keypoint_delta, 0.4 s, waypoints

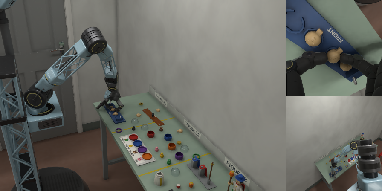R -203 1120 1839, -1 100 5, -92 -3 40, 24, tips 0 -26 157, 30 115 165, 0 21 160, -30 108 169. Base. Camera 1138, 1 47 88, 100 -2 0

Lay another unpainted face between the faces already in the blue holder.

R500501500511500495489499504t500493501i500500500m500505500r500500500 B500500500
